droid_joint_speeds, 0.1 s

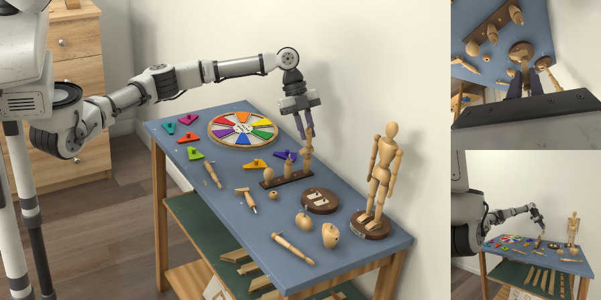R joints -46 90 77 58 71 82 -100, 914 96 175, 21 -48 -85, 97 3 22, 16. Torso joints 633. Base. Camera 360 -1217 993, 20 82 -53, 98 -21 4

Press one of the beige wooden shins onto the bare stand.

[0.26, -0.16, 0.02, -0.12, -0.14, -0.17, -0.60, 1.00, 0.000, 0.000, 0.000, 0.00]
